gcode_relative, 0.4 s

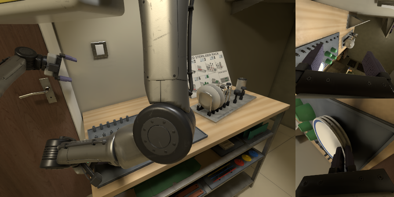R 21 -28 52, 63 -31 -71, -64 32 -70, 7. L 276 248 310, 65 -61 -45, 24 -39 89, 94. Base. Camera -296 -303 474, 86 25 -45, 25 -97 -6

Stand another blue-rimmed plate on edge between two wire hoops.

T1 G91 G1 X-3.5 Y1.3 Z28.6 A0.0 B0.0 C0.0 S0.0
